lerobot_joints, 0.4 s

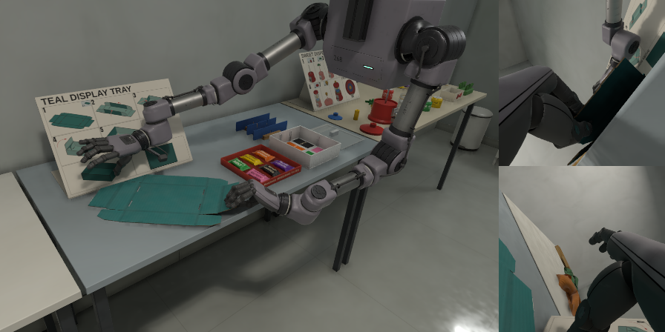R joints 54 6 25 100 -21 -128, 827 -227 843, 77 -8 -63, 57 54 62, 96, tips 15 -37 107, 29 132 104, 5 133 105, -19 133 102, -45 125 82. L joints -2 -6 88 109 -37 -126, 539 23 789, 82 -39 -41, -25 40 -88, 0, tips 15 -41 124, 21 -53 126, 5 -51 124, -11 -49 123, -28 -49 110. Torso joints 409. Base. Camera 997 718 1378, -52 -70 -49, -82 57 6
{"right_j1.pos": 54.4, "right_j2.pos": 5.9, "right_j3.pos": 24.8, "right_j4.pos": 100.3, "right_j5.pos": -20.7, "right_j6.pos": -128.2, "right_grip.pos": 100, "right_thumb_x.pos": 15.3, "right_thumb_y.pos": -37.3, "right_thumb_z.pos": 107.2, "right_index_x.pos": 29.0, "right_index_y.pos": 132.3, "right_index_z.pos": 104.5, "right_middle_x.pos": 5.0, "right_middle_y.pos": 133.2, "right_middle_z.pos": 105.0, "right_ring_x.pos": -18.9, "right_ring_y.pos": 132.9, "right_ring_z.pos": 102.2, "right_little_x.pos": -45.0, "right_little_y.pos": 124.9, "right_little_z.pos": 81.8, "left_j1.pos": -2.0, "left_j2.pos": -6.4, "left_j3.pos": 88.1, "left_j4.pos": 108.6, "left_j5.pos": -37.5, "left_j6.pos": -126.3, "left_grip.pos": 0, "left_thumb_x.pos": 15.1, "left_thumb_y.pos": -41.0, "left_thumb_z.pos": 123.6, "left_index_x.pos": 20.9, "left_index_y.pos": -53.2, "left_index_z.pos": 126.3, "left_middle_x.pos": 5.0, "left_middle_y.pos": -51.3, "left_middle_z.pos": 123.7, "left_ring_x.pos": -10.9, "left_ring_y.pos": -48.6, "left_ring_z.pos": 122.5, "left_little_x.pos": -28.5, "left_little_y.pos": -49.1, "left_little_z.pos": 109.7, "t1.pos": 408.9, "forward.pos": 0.0, "left.pos": 0.0, "turn_left.pos": 0.0}

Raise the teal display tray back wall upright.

{"right_j1.pos": 54.4, "right_j2.pos": 6.0, "right_j3.pos": 24.6, "right_j4.pos": 100.9, "right_j5.pos": -20.8, "right_j6.pos": -128.8, "right_grip.pos": 100, "right_thumb_x.pos": 15.4, "right_thumb_y.pos": -38.2, "right_thumb_z.pos": 106.7, "right_index_x.pos": 28.5, "right_index_y.pos": 132.0, "right_index_z.pos": 105.1, "right_middle_x.pos": 5.0, "right_middle_y.pos": 133.2, "right_middle_z.pos": 105.0, "right_ring_x.pos": -19.1, "right_ring_y.pos": 132.9, "right_ring_z.pos": 102.1, "right_little_x.pos": -45.1, "right_little_y.pos": 125.1, "right_little_z.pos": 81.9, "left_j1.pos": -3.4, "left_j2.pos": -5.3, "left_j3.pos": 89.8, "left_j4.pos": 109.1, "left_j5.pos": -37.5, "left_j6.pos": -125.6, "left_grip.pos": 0, "left_thumb_x.pos": 20.1, "left_thumb_y.pos": -74.1, "left_thumb_z.pos": 105.6, "left_index_x.pos": 18.9, "left_index_y.pos": -28.1, "left_index_z.pos": 113.3, "left_middle_x.pos": 5.0, "left_middle_y.pos": -45.0, "left_middle_z.pos": 120.3, "left_ring_x.pos": -9.9, "left_ring_y.pos": -41.5, "left_ring_z.pos": 118.5, "left_little_x.pos": -28.1, "left_little_y.pos": -48.9, "left_little_z.pos": 109.7, "t1.pos": 408.9, "forward.pos": 0.0, "left.pos": 0.0, "turn_left.pos": 0.0}
